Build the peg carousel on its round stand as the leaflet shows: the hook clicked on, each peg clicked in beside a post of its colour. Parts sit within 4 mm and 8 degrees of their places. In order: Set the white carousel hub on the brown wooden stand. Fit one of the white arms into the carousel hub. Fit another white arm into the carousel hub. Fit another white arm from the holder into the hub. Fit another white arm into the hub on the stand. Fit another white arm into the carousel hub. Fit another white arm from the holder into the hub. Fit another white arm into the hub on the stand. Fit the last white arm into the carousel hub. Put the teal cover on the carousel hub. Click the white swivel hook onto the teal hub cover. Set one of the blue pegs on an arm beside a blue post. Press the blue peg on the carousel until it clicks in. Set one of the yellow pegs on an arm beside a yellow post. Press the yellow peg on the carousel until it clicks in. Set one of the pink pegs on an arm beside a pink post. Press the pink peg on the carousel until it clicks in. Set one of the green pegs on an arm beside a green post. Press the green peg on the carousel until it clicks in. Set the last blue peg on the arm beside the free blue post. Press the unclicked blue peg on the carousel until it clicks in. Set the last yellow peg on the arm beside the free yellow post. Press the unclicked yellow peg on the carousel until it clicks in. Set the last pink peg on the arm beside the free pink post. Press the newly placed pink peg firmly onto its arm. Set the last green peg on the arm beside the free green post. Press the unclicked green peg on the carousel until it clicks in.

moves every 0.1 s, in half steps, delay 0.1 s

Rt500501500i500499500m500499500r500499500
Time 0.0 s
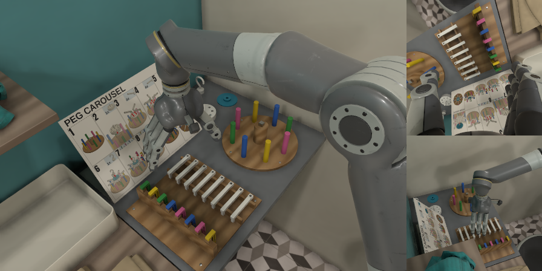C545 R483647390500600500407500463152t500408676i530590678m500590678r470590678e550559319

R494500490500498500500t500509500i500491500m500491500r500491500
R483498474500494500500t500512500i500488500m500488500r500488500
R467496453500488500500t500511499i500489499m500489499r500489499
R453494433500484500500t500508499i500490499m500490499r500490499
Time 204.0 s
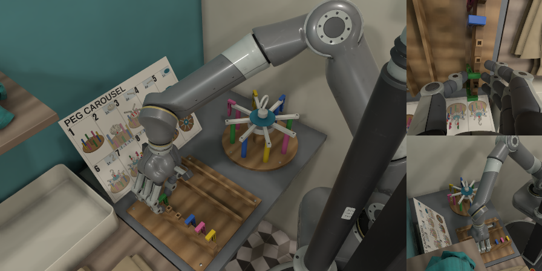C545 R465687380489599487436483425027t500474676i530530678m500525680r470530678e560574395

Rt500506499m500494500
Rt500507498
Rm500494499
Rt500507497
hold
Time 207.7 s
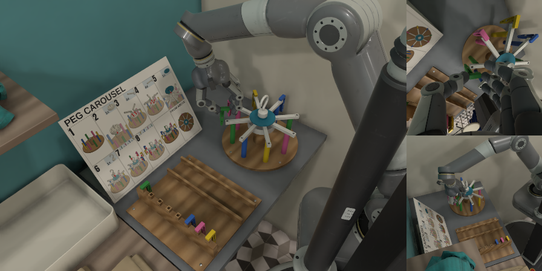C545 R511666448529596502595471508025t500477674i530530678m500526682r470530678e561567385

R501522498
hold
hold
R500500500
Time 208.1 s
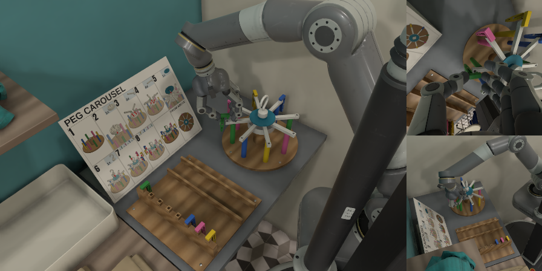C545 R511671448529596502595471508025t500477674i530530678m500526682r470530678e560568386

hold
hold
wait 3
R498502499501500498500
R496506500500498493500
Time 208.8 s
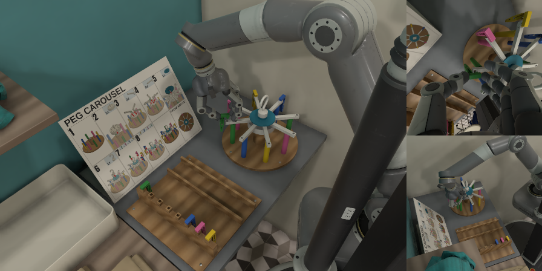C545 R511672448529596502595471508025t500477674i530530678m500526682r470530678e560568386

R496508500501498491500
R497510501
R501508498
R503506499
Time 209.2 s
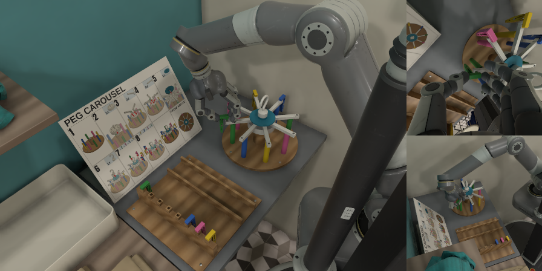C545 R510673448533594503594467509025t500477674i530530678m500526682r470530678e557570387

R501506498498500499500
R501508498
R500506500
R502506501
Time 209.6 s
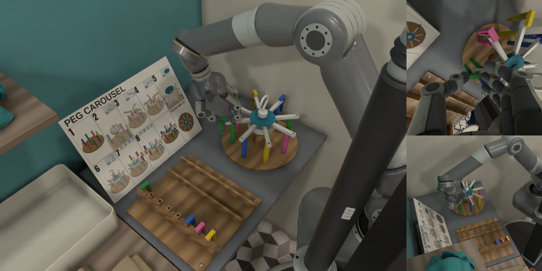C545 R510675448533594502594466509025t500477674i530530678m500526682r470530678e556570387

R502506501500502500500
R500504500
hold
hold
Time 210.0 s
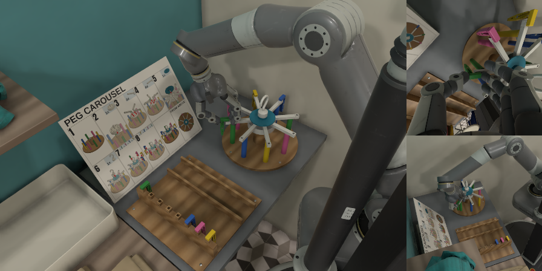C545 R510676448534594502594466508025t500477674i530530678m500526682r470530678e556571388

hold
Rt500499502m500495499
R500498500t500500501m500498500
Rt500500499i500501500m500501500r500501500
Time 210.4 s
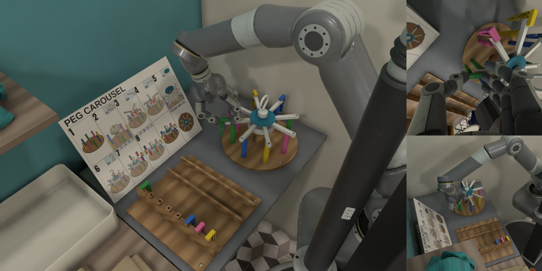C545 R510676448534594502594466508027t500476675i530530678m500526682r470530678e556571388

R500496500t500499499i500503500m500503500r500503500
R502480501t500497499i500504500m500504499r500504500
R506462501501500503500t500496500i500504500m500504499r500504500
R527466502500500512500t500496500i500501500m500504499r500501500
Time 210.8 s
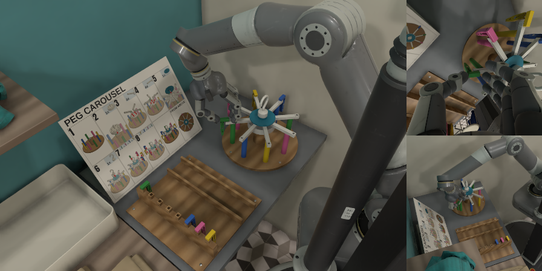C545 R511673448533594502594467508032t500474674i530533678m500529681r470533678e556570387

R549480503499500518500t500496501i500497500m500505498r500497500
R555496504498500520500t500496501i500497500m500502498r500497500
R542506504500500516500m500500498
R524516502499500509500t500497501m500498499
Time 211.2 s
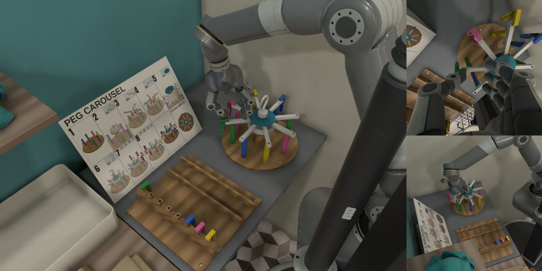C545 R520670449521598502597479508040t500470675i530531678m500533679r470531678e567563383

R513520501
R507520500
R509524501
R509526501t500497501
